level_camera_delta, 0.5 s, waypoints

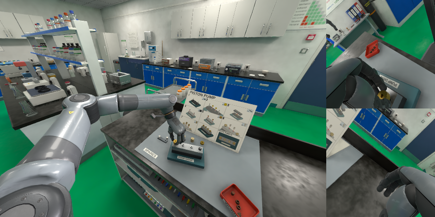R 555 362 146, -1 100 0, 59 0 80, 56, tips 17 11 124, 27 83 125, 6 83 124, -16 83 121. L 69 469 426, 1 100 0, -69 0 72, 15, tips 18 -30 124, 25 -62 125, 6 -62 125, -14 -43 56. Base. Camera 584, 0 52 85, 100 0 0

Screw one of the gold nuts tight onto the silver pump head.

R500500500500500500499t500500500i500500500m500500500r500500500 L500501500500516500511t500506500i500494500m500494500r500501503 B500500500
